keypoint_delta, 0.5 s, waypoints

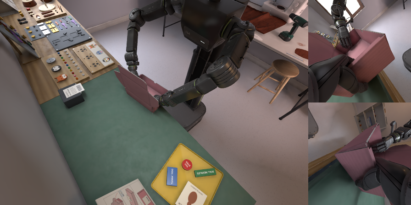R -117 829 700, -35 88 -31, 69 1 -73, 5, tips 9 33 104, 18 50 104, 4 51 104, -11 51 102, -23 53 91. L 50 818 540, -1 100 1, 73 1 -69, 38, tips 13 -17 104, 17 -67 105, 4 -67 105, -11 -74 102, -23 -65 92. Base. Camera 1629, 3 83 56, 100 -4 0

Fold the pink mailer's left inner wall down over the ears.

R499501499503500497496500504t506518493i499495498m500497499r500498500l500500500 L499501500482500515518500482t500489498i500510499m500508499r500502500l500506500 B500500500
